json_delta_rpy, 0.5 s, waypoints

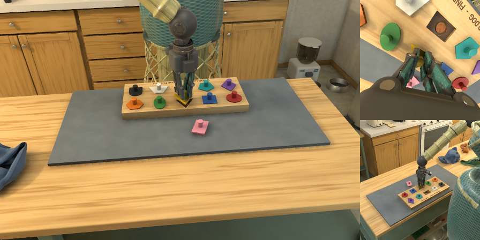R 608 25 84, 0 0 -100, -42 91 0, 14. Base. Camera 1520 51 645, -80 -4 -60, -3 100 -2

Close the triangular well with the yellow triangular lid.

{"arm": {"position": {"x": 2.7, "y": 1.5, "z": -3.3}, "rotation": {"roll": 0.0, "pitch": 0.0, "yaw": -0.5}, "grip": 0.09}, "base": {"forward": 0.1, "left": 0.0, "turn_left": 0.0}}
